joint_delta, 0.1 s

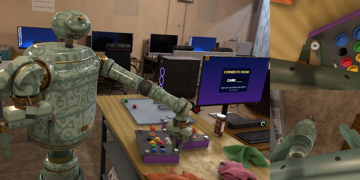R joints -41 77 70 131 158 -147 114, 274 -436 1111, 0 1 -100, -40 -92 -1, 110. L joints 73 14 -70 59 100 -109 157, 582 122 911, 0 0 -100, -99 15 0, 19. Torso joints 361. Base. Camera 765 -868 1463, -37 89 -27, 91 41 7

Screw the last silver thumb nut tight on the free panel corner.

R500501499499499501499500 L496496500491491509491481 B500500500
